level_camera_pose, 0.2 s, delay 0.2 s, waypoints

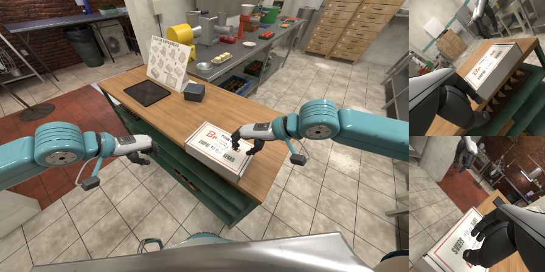R 132 387 270, -9 99 5, -86 -10 50, 28, tips 15 25 125, 21 69 126, 4 68 125. L -176 394 238, 11 99 9, -75 14 -64, 8, tips 15 -30 124, 16 -63 126, 6 -44 75. Base. Camera 558, 0 76 65, 100 0 0
R533597317491599505414490550028t500500500i500500500m500500500 L456599309511599509425514436008t500500500i500500500m500500500 B500500500

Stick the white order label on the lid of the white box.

R532598330492600505414490550028i500499500m500501500 L475612311532590530434544439009
